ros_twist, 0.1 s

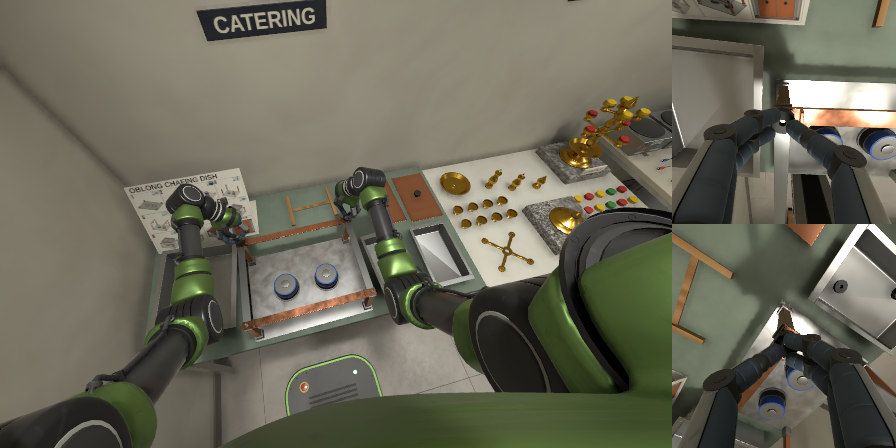R 626 -193 218, -1 -1 -100, -76 -65 2, 0, tips 0 -9 145, 12 8 146, -12 8 146. L 624 203 221, -1 1 -100, -6 -100 -1, 8, tips 0 11 145, 12 -12 148, -12 -16 149. Base. Camera 104 -17 1026, 51 -13 -85, -25 -97 0

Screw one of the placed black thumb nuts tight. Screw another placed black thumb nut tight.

right_twist: {linear: {x: -0.010, y: -0.001, z: 0.000}, angular: {x: -0.02, y: 0.01, z: 1.77}}
right_gripper: {position: 0.003}
right_thumb: {thumb_x: 0.000, thumb_y: -0.010, thumb_z: 0.005}
right_index: {index_x: 0.000, index_y: 0.000, index_z: 0.000}
right_middle: {middle_x: 0.000, middle_y: 0.000, middle_z: 0.000}
left_twist: {linear: {x: -0.001, y: 0.004, z: 0.005}, angular: {x: 0.03, y: 0.01, z: 1.78}}
left_gripper: {position: 0.005}
left_thumb: {thumb_x: 0.000, thumb_y: 0.000, thumb_z: 0.000}
left_index: {index_x: 0.000, index_y: 0.000, index_z: 0.000}
left_middle: {middle_x: 0.000, middle_y: 0.025, middle_z: -0.009}
cmd_vel: {linear: {x: 0.000, y: 0.000}, angular: {z: 0.00}}
